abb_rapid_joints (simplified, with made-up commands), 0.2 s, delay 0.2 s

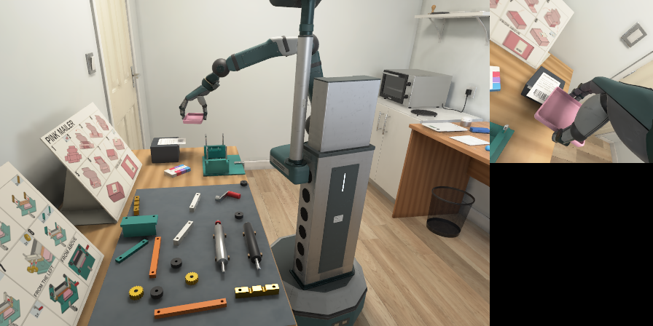R joints -68 7 103 31 3, 249 510 168, -3 3 -100, 42 91 2, 76, tips 15 3 124, 24 94 126, 6 94 125. Torso joints 470. Base. Camera -1087 794 527, 86 -33 -39, -36 -93 1
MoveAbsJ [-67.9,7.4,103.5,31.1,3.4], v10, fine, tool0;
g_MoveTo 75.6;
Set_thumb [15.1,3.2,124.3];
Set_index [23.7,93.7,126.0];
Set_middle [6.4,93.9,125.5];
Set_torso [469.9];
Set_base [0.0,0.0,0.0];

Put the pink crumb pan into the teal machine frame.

MoveAbsJ [-77.8,-0.1,112.5,29.7,8.1], v300, fine, tool0;
g_MoveTo 61.1;
Set_thumb [15.4,13.5,124.3];
Set_index [23.6,88.9,126.2];
Set_middle [6.3,88.3,125.1];
